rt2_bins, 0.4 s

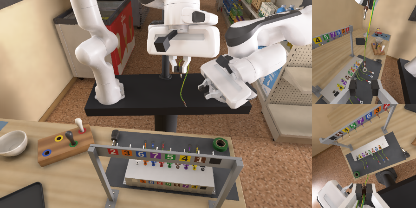R 519 1 419, 38 -2 -92, -52 -83 -20, 7. L 482 98 307, 30 -90 -31, -94 -34 8, 26. Camera 977 -63 696, -75 -1 -67, 1 100 -2

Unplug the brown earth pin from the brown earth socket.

0 125 128 135 131 129 122 255 127 126 128 126 131 128 172
